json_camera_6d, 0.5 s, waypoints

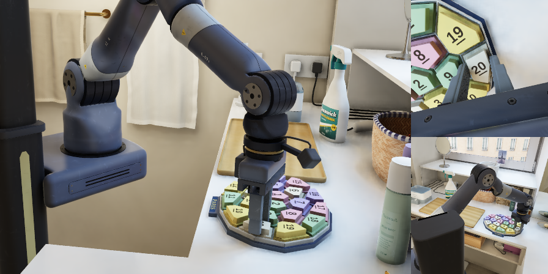R 92 145 837, -3 96 29, -42 25 -87, 32. Base. Camera 414, 4 -96 -29
{"arm": {"position": [0.092, 0.145, 0.837], "rotation": [0.906, 0.152, -0.395, -0.422, 0.248, -0.872], "gripper": 0.032}, "base": [0.000, 0.000, 0.000]}

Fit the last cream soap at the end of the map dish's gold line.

{"arm": {"position": [0.093, 0.103, 0.835], "rotation": [0.941, 0.129, -0.312, -0.336, 0.263, -0.905], "gripper": 0.076}, "base": [0.000, 0.000, 0.000]}
